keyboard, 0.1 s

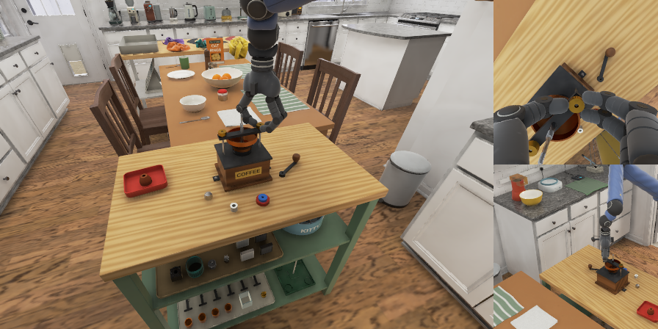R 41 352 640, 0 100 -1, 85 0 -53, 19, tips 0 -22 158, 15 19 160, -15 19 159. Base. Head -3 38. Camera 525, 0 62 79, 100 0 0

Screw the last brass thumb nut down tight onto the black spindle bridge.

> a1 s1 q10 x1
